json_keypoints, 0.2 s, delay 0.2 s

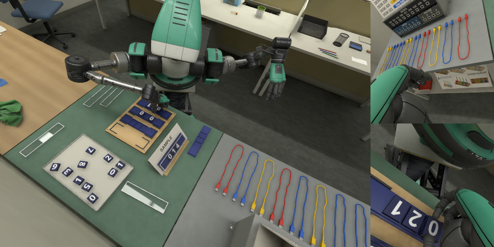R 307 -86 31, 9 -4 -99, -85 51 -10, 17, tips 17 24 107, 18 68 109, 6 45 63, -10 42 56, -22 41 51. L 301 459 215, 0 0 -100, -100 0 0, 96, tips 15 12 123, 21 -106 124, 4 -106 125, -13 -107 122, -28 -104 102. Base. Camera 973 -14 821, -59 8 -81, 1 100 9
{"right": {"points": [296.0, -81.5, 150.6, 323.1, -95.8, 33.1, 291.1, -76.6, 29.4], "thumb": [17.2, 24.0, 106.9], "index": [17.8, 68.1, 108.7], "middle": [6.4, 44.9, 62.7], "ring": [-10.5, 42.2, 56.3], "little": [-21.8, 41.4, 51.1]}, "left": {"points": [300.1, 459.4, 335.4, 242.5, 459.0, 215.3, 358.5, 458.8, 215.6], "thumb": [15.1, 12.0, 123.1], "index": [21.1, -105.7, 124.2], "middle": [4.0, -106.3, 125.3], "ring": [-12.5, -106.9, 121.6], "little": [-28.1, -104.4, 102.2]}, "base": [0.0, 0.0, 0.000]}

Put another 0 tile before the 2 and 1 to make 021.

{"right": {"points": [294.5, -82.7, 143.9, 314.0, -92.1, 25.3, 295.0, -80.6, 23.4], "thumb": [17.2, 30.9, 104.7], "index": [19.0, 59.3, 105.2], "middle": [6.5, 44.9, 62.6], "ring": [-10.1, 41.8, 56.9], "little": [-21.3, 41.4, 50.9]}, "left": {"points": [300.4, 459.1, 335.4, 242.7, 458.9, 215.3, 358.7, 458.6, 215.6]}, "base": [0.1, 0.1, 0.000]}
